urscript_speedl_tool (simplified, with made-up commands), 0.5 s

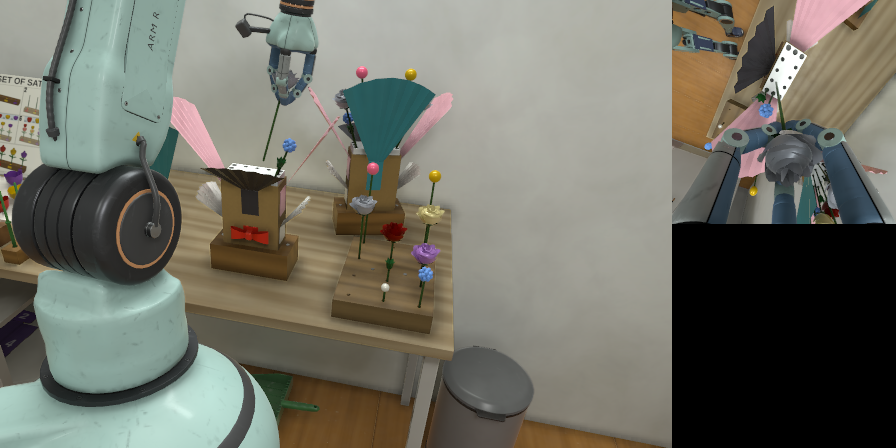R -79 239 940, -10 100 2, 20 0 98, 0, tips 0 -9 146, 9 3 146, -1 1 146. Base. Camera 570, 3 47 88, 100 -7 0

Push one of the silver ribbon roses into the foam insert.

speedl(in_tool([-0.050, 0.013, 0.012, 0.00, 0.21, 0.02]), a=5)
rq_move(239)
set_thumb([0.000, 0.000, 0.000])
set_index([0.000, 0.000, 0.000])
set_middle([0.000, 0.000, 0.000])
set_base([0.000, 0.000, 0.000])
